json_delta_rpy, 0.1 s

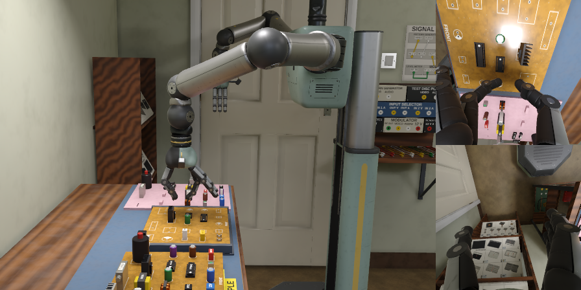R 390 -395 1023, 0 0 -100, 0 100 0, 126, tips 0 -75 145, 23 74 147, 0 74 147, -23 74 147. L 505 376 847, -1 0 -100, 100 2 -1, 22, tips 0 21 145, 23 -98 133, 0 -19 146, -23 -98 133. Base. Camera 410 1599 1237, -1 -98 -19, -100 0 1

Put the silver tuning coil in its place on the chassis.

{"right": {"position": {"x": -0.3, "y": -0.1, "z": 0.1}}, "left": {"position": {"x": -12.6, "y": -27.1, "z": -0.6}, "grip": 0.18}}
